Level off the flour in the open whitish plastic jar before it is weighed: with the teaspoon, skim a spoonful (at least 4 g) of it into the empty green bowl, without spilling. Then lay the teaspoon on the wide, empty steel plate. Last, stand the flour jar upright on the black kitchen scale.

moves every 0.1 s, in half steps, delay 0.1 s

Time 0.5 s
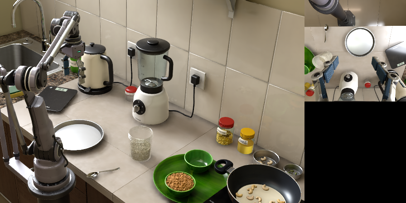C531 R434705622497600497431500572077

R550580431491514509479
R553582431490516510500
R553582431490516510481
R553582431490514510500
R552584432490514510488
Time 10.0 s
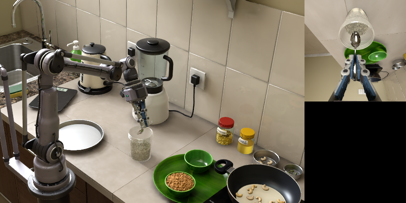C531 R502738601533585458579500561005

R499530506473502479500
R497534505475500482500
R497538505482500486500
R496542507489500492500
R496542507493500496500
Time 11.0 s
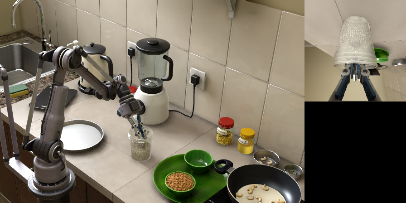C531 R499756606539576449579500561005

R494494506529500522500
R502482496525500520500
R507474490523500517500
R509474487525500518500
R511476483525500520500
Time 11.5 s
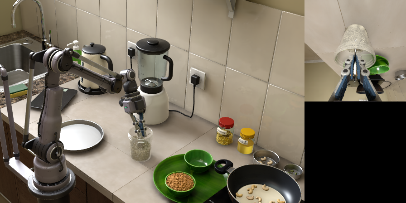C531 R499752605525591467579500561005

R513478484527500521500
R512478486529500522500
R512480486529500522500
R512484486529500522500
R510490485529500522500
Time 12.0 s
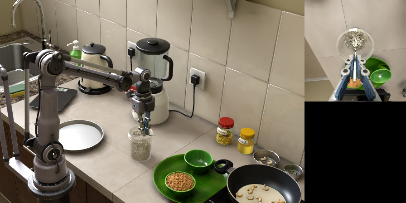C531 R503746601504600493579501561005

R509496487529500522500
R510498490529500522500
R510498490529500522500
R507498490527500521500
R506494492526500523500
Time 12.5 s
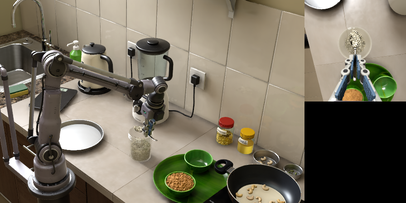C531 R505745598484596521579500561005

R506488492524500519500
R506484492518500514500
R511490492508502506500
R516496491503506504500
R524500488500508500500
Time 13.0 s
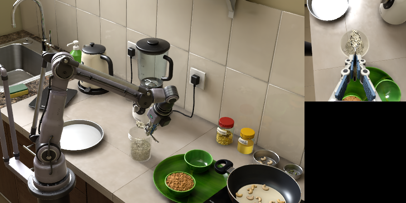C531 R508743595472589536580501559005

R532502483500508500500
R540502480500512500500
R546502477500514500500
R555502473498516499500
R562504469498518499500
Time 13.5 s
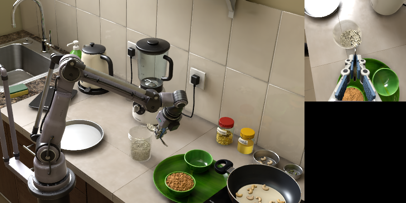C531 R520743589477589539587501550005

R564506468498520499500
R570510467496520498500
R570512467496520498500
R569514469496522498500
R566514469495520497500
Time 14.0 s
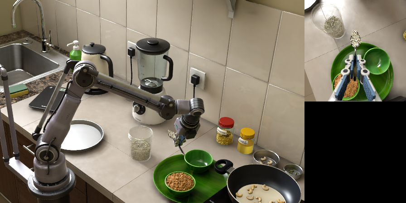C531 R536746581484590541594501534005

R563516470495518497500
R557514474495518497500
R550512479495516497500
R542512484496512498500
R535510485496510498500
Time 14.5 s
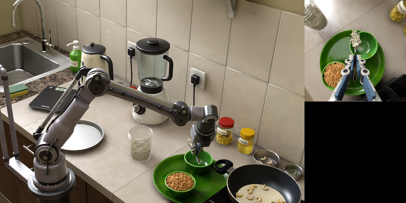C531 R553750573493592538598500518005

R527508487496508498500
R520504492497508501500
R511502497
hold
hold
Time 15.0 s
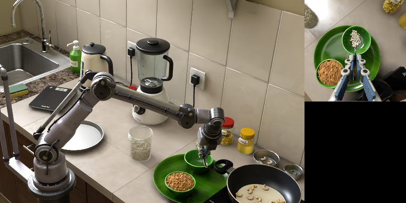C531 R557751571495593537599501512005

hold
hold
R500500500498500499500
R501498498488498498500
R503496499475496496500
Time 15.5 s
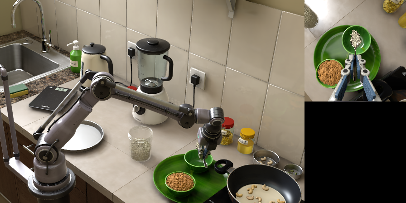C531 R557751571495594533599501513005

R504496502463496494500
R504498505455496492500
R502498508452496493500
R503498511453496491500
R502498513451496490500
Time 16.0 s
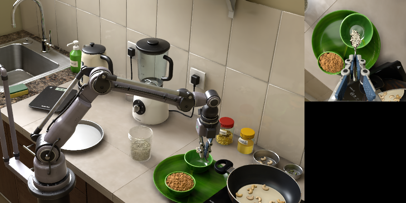C531 R558750573501600494599500517005

R501500514451494490500
R501500519451494490500
R500500518453494491500
R499500520454494489500
R498502521454494489500
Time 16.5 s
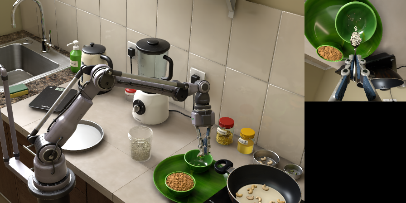C531 R558750577510589455598500522005

R497502528452494488500
R494500528452494488500
R493500530453494486500
R492500532455494487500
R492502528463494489500
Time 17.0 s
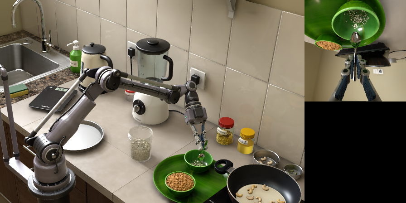C531 R557750585523559423596499528005

R494502520472496492500
R497502510
R500502504496500500500
hold
hold
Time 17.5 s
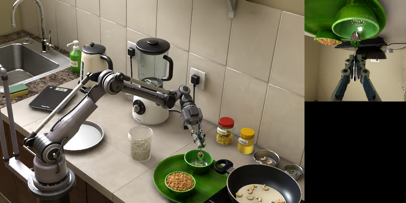C531 R556750588527544414595500530005

R502488492510500503500
R504476484520500506500
R508462472536498510500
R503450468545496513500
R485446474550486517500
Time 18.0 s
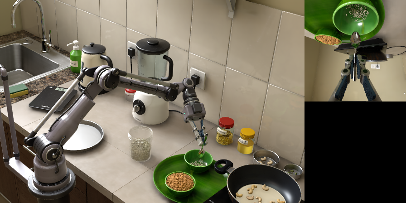C531 R557743583524565428595499531005

R464448487547472518500
R444456502541460517500
R431464515534452518500
R426470524530450520500
R422474531528450524500
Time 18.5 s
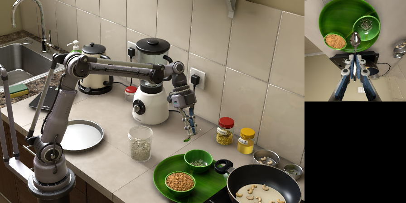C531 R544732584529588462580499560005

R416480539526452527500
R406488545524456531500
R397500549522460532500
R393510552517466532500
R390516553514472533500
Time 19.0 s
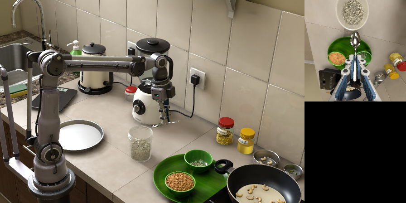C531 R519729596514599494549499587005

R390520553513476532500
R391522551511478531500
R394526550508478527500
R395530548507480526500
R400534547504484522500
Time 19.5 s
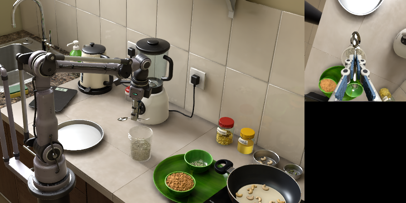C531 R490735610488599505529499596005

R402538543503488520500
R405542542502490517500
R406544541501490514500
R406546541502490513500
R407546539501492512500
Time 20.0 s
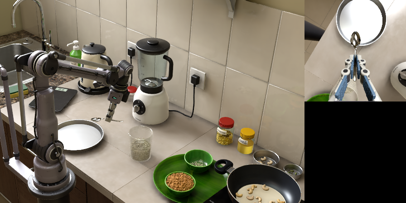C531 R463746622473596506518499598005

R410546538500492513500
R410546538500492513500
R411546539500492513500
R429546530500492509500
R448546522501496507500
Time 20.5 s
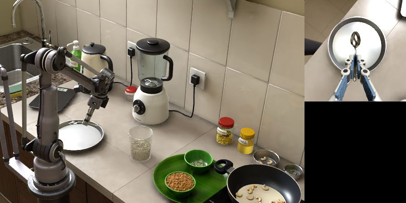C531 R439758633462592504510500600005

R468546513500498504500
R486540506
R496524503
R499508502
hold
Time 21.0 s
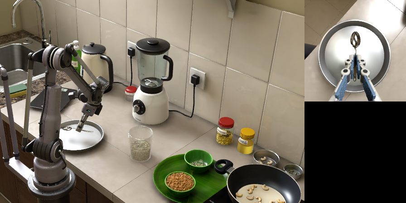C531 R433767635459591503508500600005

hold
R500512500
R501524498500502500500
R501528498
R500524500
R500518500
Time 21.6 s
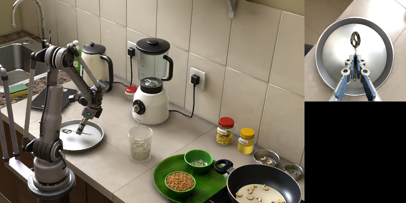C531 R433771635459591504509500600005

R500514500
hold
R500504500500500500518
hold
hold
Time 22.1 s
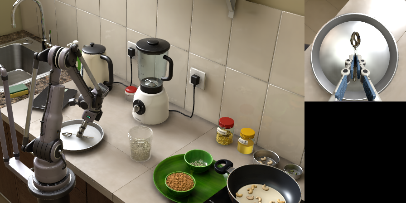C531 R433775635459591504509500600009

hold
hold
hold
R500482500
R503464499500500500506
R514452494499500497500
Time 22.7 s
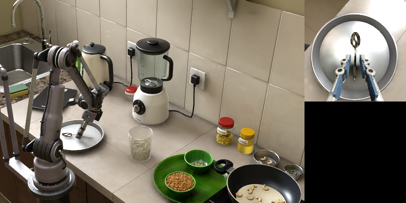C531 R433773635459591504509500600024

R530444486499500493521
R553442476499500488500
R576442468499502484521
R587444465499502481500
R588446463497500480521
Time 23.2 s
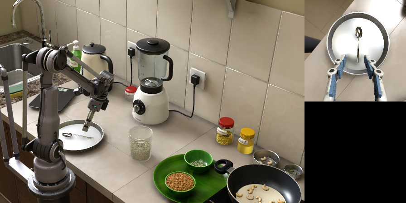C531 R447757629469595503509500600063

R590446462497500480500
R591446460499500481517
R591456460499500481500
R592468463499500481518
R592482463498500483500
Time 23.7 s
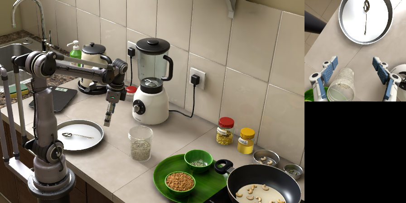C531 R468744620484599502509500600090

R589494464497500485500
R587502465499500486500
R581506466499500486500
R564508473499500488500
R543506482499500493500
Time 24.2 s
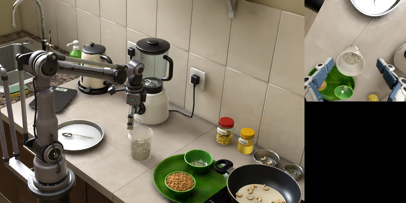C531 R492742610497600500509500600106

R524502490
R508500498
hold
hold
R497514496
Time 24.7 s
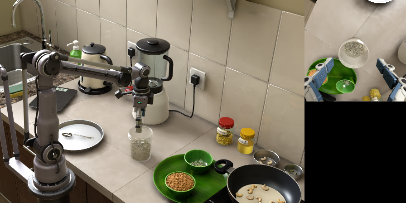C531 R498743607500600500509500600106

R496530495
R496540495
R497546496
R499550497
R500552500
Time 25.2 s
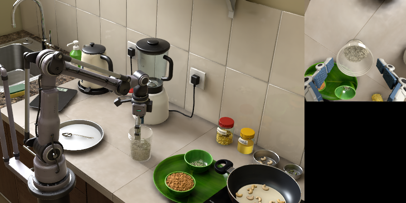C531 R497754606500600500509500600106

R500548500
R500538500
R500520500
R500506500
hold
